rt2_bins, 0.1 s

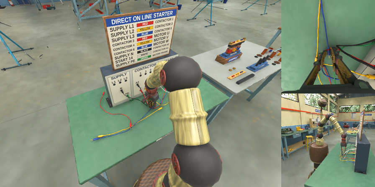R 549 -192 29, 6 -15 -99, 94 34 0, 21. Base. Head -25 46. Camera 48 156 803, 62 -30 -72, -43 -90 0

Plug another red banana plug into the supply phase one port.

0 128 128 128 128 128 128 216 128 128 128 128 128
